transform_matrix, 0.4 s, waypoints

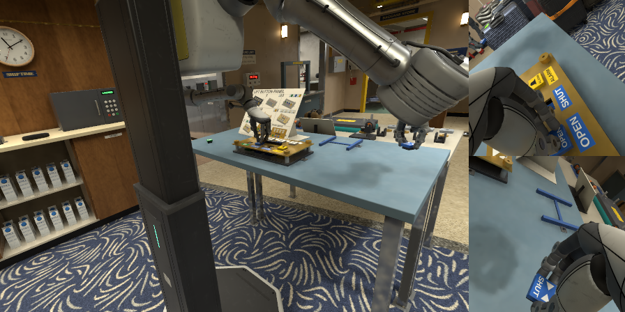R 536 -452 940, 1 -1 -100, 52 85 0, 27, tips 15 29 134, 26 72 135, 6 72 135, -12 47 60. L 388 68 921, 0 0 -100, 0 100 0, 6, tips 17 -40 134, 25 -62 135, 6 -61 135, -11 -44 71. Base. Camera -355 -594 1196, 62 71 -33, 73 -68 -9
right matrix: -0.852 0.524 0.007 0.536 0.524 0.852 -0.007 -0.452 -0.010 -0.003 -1.000 0.940; gripper: 0.027; thumb: 0.015 0.029 0.134; index: 0.026 0.072 0.135; middle: 0.006 0.072 0.135; ring: -0.012 0.047 0.060
left matrix: -1.000 0.005 -0.002 0.388 0.005 1.000 0.000 0.068 0.002 0.000 -1.000 0.921; gripper: 0.006; thumb: 0.017 -0.040 0.134; index: 0.025 -0.062 0.135; middle: 0.006 -0.061 0.135; ring: -0.011 -0.044 0.071
base: 0.000 0.000 0.000

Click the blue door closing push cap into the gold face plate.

right matrix: -0.914 0.406 0.005 0.500 0.406 0.914 0.004 -0.339 -0.003 0.005 -1.000 0.957; gripper: 0.012; thumb: 0.015 0.049 0.128; index: 0.024 0.062 0.132; middle: 0.006 0.062 0.132
left matrix: -1.000 0.005 -0.001 0.388 0.005 1.000 0.001 0.069 0.001 0.001 -1.000 0.905; thumb: 0.016 -0.039 0.134; index: 0.026 -0.062 0.136
